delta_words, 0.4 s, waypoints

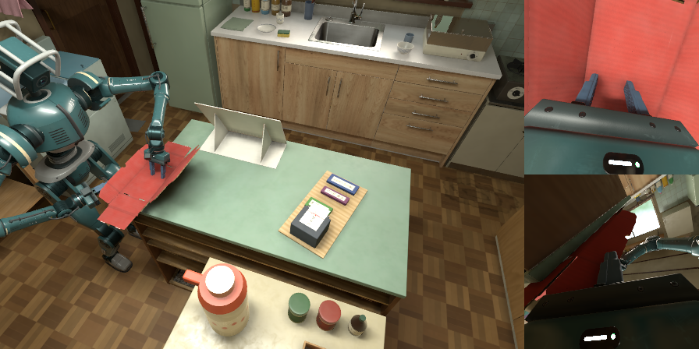R -707 1050 907, 71 1 70, -66 -33 68, 0. L -504 1068 981, -13 94 -31, -92 0 38, 48. Base. Camera 1945, 0 74 67, 100 1 0

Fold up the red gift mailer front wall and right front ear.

R right 30 up 23 near 10 tipnear 9 cw 1 tipleft 9 L left 2 down 11 away 2 tipaway 1 cw 1 open 1 B500500500
